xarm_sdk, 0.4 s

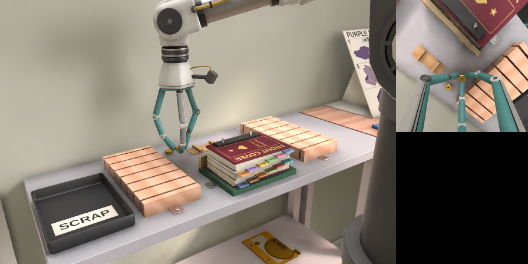R 587 -88 823, 0 0 -100, -24 97 0, 15, tips 0 -14 199, 12 7 199, -12 7 199. Base. Camera -93 255 1144, 81 -47 -35, -51 -86 -2
arm.set_servo_cartesian([586.5, -87.9, 823.4, -179.9, 0.1, -166.0])
arm.set_gripper_position(72)
arm.move_thumb(0.0, -13.5, 198.9)
arm.move_index(12.0, 7.1, 199.0)
arm.move_middle(-12.0, 6.8, 199.3)
base.move(0.0, 0.0, 0.0)

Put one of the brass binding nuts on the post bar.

arm.set_servo_cartesian([576.3, -94.6, 847.0, -180.1, 0.2, -145.4])
arm.set_gripper_position(3)
arm.move_thumb(0.0, -6.2, 196.7)
arm.move_index(2.1, 1.2, 195.1)
arm.move_middle(-1.9, 0.2, 195.4)
